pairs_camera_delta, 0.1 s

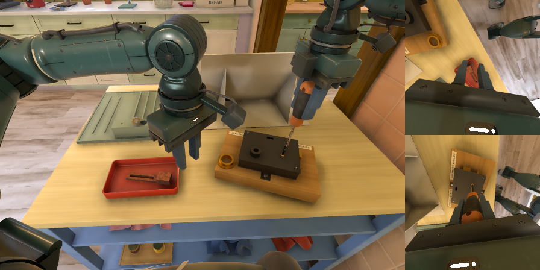R 213 -57 413, -1 75 67, 17 66 -73, 33. L -29 44 382, 0 74 67, -69 49 -53, 25. Base. Head 19 42. Camera 460, 0 -74 -67

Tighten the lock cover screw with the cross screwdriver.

R: position x=+1 y=+5 z=+2 rotation rx=-0.2 ry=+20.5 rz=+17.8 grip=-33 | L: position x=+0 y=+0 z=+0 | base forward=+0 left=+0 turn_left=+0.0 | head pan=-0.1 tilt=+0.0
